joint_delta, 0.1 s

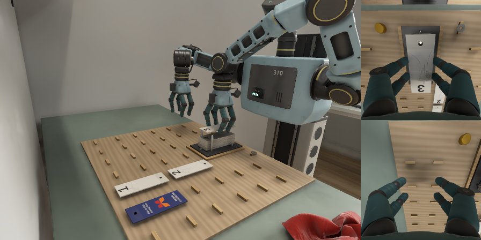R joints 136 74 -127 134 -76 87 145, 345 -256 101, 0 0 -100, -2 100 0, 56, tips 19 -36 131, 19 36 131, -19 36 131, -19 -35 131. L joints 142 1 -122 112 -41 54 169, 322 -36 97, 0 0 -100, 0 100 0, 44, tips 19 30 131, 19 -31 131, -19 -30 131, -19 30 131. Torso joints 581. Base. Camera 837 515 357, -51 -80 -31, -85 53 3

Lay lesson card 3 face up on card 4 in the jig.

R500500500500500500500501t500500500i500500500m500500500r500500500 L493492492503492486502485t500496499i500508498m500507499r500492498 B500500500
